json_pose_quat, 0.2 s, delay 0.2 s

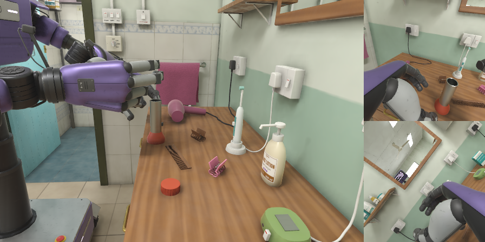R 687 -239 275, 54 84 1, 84 -54 0, 60, tips 26 38 218, 42 125 219, 11 125 219, -17 71 115, -37 68 104. L 673 -105 93, 39 -55 -74, -82 -57 0, 90, tips 27 -24 218, 42 -140 220, 11 -141 219, -17 -70 116, -37 -68 105. Camera 745 -990 364, 9 94 -33, 100 -8 3
{"right": {"position": [0.687, -0.239, 0.275], "rotation": [0.340, -0.617, -0.338, -0.624], "gripper": 0.060, "thumb": [0.026, 0.038, 0.218], "index": [0.042, 0.125, 0.219], "middle": [0.011, 0.125, 0.219], "ring": [-0.017, 0.071, 0.115], "little": [-0.037, 0.068, 0.104]}, "left": {"position": [0.673, -0.105, 0.093], "rotation": [0.164, 0.827, -0.432, 0.319], "gripper": 0.090, "thumb": [0.027, -0.024, 0.218], "index": [0.042, -0.140, 0.220], "middle": [0.011, -0.141, 0.219], "ring": [-0.017, -0.070, 0.116], "little": [-0.037, -0.068, 0.105]}}

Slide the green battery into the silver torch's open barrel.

{"right": {"position": [0.688, -0.239, 0.275], "rotation": [0.340, -0.615, -0.338, -0.626], "thumb": [0.027, 0.038, 0.218], "ring": [-0.018, 0.071, 0.115]}, "left": {"position": [0.659, -0.087, 0.108], "rotation": [0.163, 0.829, -0.433, 0.314], "gripper": 0.091, "little": [-0.036, -0.068, 0.104]}}
